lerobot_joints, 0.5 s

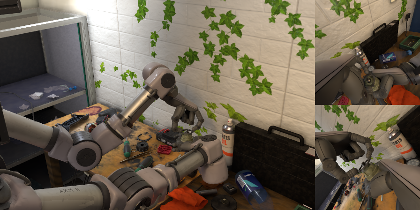R joints 53 -18 35 66 -66 7, 621 177 854, -47 87 -15, 88 44 -15, 3, tips 28 65 99, 26 105 125, 5 60 123, -11 54 122, -40 102 103. L joints 47 -11 80 1 -98 10, 655 146 901, -15 -22 -96, -99 2 15, 21, tips 15 -21 109, 23 -69 109, 5 -45 63, -12 -43 55, -28 -40 51. Torso joints 328. Base. Camera 98 -654 1462, 44 79 -43, 86 -50 -3
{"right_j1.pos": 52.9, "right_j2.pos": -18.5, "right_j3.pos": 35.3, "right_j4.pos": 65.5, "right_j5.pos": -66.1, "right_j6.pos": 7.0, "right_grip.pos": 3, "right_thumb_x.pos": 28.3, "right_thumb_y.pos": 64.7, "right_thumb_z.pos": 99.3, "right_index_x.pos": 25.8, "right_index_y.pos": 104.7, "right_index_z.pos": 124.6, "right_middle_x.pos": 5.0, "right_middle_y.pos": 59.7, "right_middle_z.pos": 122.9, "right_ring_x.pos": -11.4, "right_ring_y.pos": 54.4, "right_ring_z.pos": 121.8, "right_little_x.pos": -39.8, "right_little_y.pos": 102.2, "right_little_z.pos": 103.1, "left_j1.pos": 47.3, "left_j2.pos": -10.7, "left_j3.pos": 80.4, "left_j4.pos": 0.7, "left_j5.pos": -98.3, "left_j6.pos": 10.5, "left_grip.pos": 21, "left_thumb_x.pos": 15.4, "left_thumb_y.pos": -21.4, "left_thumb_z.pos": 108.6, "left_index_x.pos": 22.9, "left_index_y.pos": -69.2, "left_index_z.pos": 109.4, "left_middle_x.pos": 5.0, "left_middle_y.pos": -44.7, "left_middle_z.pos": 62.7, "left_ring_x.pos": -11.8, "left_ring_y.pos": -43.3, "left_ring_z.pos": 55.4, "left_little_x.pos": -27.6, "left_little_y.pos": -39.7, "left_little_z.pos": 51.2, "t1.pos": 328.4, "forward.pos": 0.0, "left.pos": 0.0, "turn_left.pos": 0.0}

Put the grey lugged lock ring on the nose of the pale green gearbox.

{"right_j1.pos": 53.0, "right_j2.pos": -18.5, "right_j3.pos": 35.1, "right_j4.pos": 65.4, "right_j5.pos": -66.1, "right_j6.pos": 6.9, "right_grip.pos": 0, "right_thumb_x.pos": 28.6, "right_thumb_y.pos": 83.8, "right_thumb_z.pos": 73.7, "right_index_x.pos": 25.9, "right_index_y.pos": 104.4, "right_index_z.pos": 124.4, "right_middle_x.pos": 5.0, "right_middle_y.pos": 52.2, "right_middle_z.pos": 119.9, "right_ring_x.pos": -11.4, "right_ring_y.pos": 54.3, "right_ring_z.pos": 121.8, "right_little_x.pos": -39.7, "right_little_y.pos": 101.7, "right_little_z.pos": 103.7, "left_j1.pos": 46.8, "left_j2.pos": -10.6, "left_j3.pos": 80.1, "left_j4.pos": 1.1, "left_j5.pos": -97.6, "left_j6.pos": 11.2, "left_grip.pos": 6, "left_thumb_x.pos": 16.2, "left_thumb_y.pos": -27.1, "left_thumb_z.pos": 107.0, "left_index_x.pos": 22.9, "left_index_y.pos": -63.9, "left_index_z.pos": 107.6, "left_middle_x.pos": 5.0, "left_middle_y.pos": -44.7, "left_middle_z.pos": 62.6, "left_ring_x.pos": -11.7, "left_ring_y.pos": -43.4, "left_ring_z.pos": 55.3, "left_little_x.pos": -27.4, "left_little_y.pos": -39.7, "left_little_z.pos": 51.2, "t1.pos": 328.5, "forward.pos": 0.0, "left.pos": 0.0, "turn_left.pos": 0.0}
